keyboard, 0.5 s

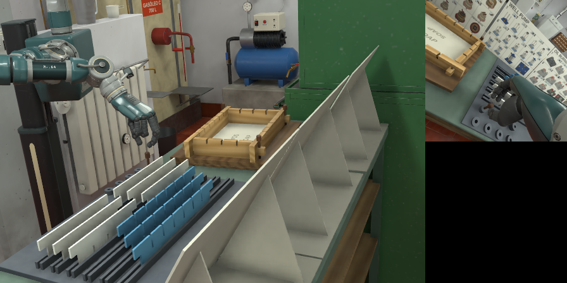R -216 440 1276, 2 100 0, 90 -2 -44, 23, tips 15 28 124, 23 66 125, 6 66 125, -10 40 66, -21 39 60. Base. Camera 551, -2 34 94, 100 7 0

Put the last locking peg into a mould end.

> f2 s3
